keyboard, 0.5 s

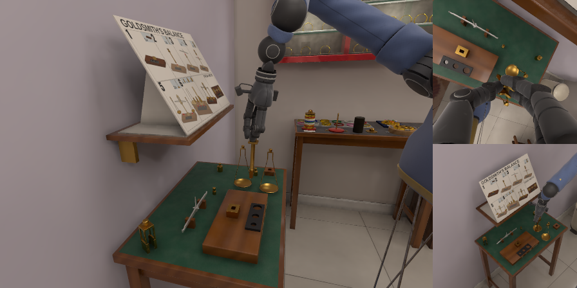R 111 230 741, -17 97 15, -9 -16 98, 2, tips 0 -15 175, 15 1 174, -15 19 178. Base. Camera 462, -1 33 94, 100 4 0

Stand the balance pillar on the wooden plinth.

> a53 r9 s105 l2 x2
